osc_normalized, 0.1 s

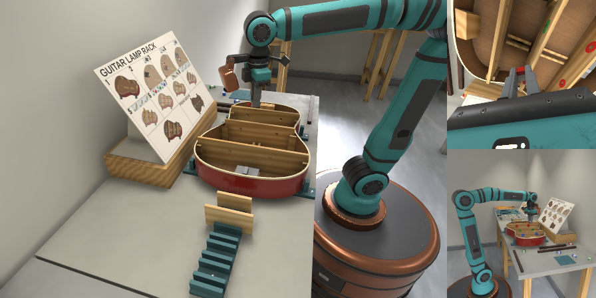R 530 4 159, 0 -1 -100, -26 96 -1, 15. Camera 635 788 549, 0 -80 -60, -100 1 -2

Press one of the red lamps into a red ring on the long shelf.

[0.074, 0.107, 0.032, 0.000, 0.002, 0.250, 0.85]
